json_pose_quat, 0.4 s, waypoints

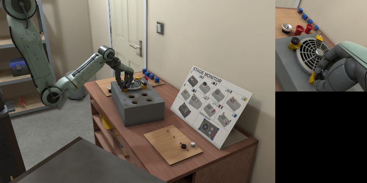R 558 54 162, 0 1 -100, 98 17 0, 13, tips 18 40 148, 31 71 149, 8 74 149, -14 50 68. Base. Camera -69 -1046 747, 49 75 -45, 83 -56 -2
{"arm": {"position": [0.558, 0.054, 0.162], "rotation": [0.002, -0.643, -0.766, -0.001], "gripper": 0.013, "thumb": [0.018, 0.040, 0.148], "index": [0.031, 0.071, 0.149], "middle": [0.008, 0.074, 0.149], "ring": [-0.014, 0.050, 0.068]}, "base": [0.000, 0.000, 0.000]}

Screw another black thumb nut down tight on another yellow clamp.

{"arm": {"position": [0.558, 0.052, 0.163], "rotation": [0.002, -0.826, -0.564, -0.003], "gripper": 0.000, "thumb": [0.022, 0.066, 0.138], "index": [0.029, 0.059, 0.144], "middle": [0.008, 0.062, 0.144], "ring": [-0.013, 0.051, 0.067]}}
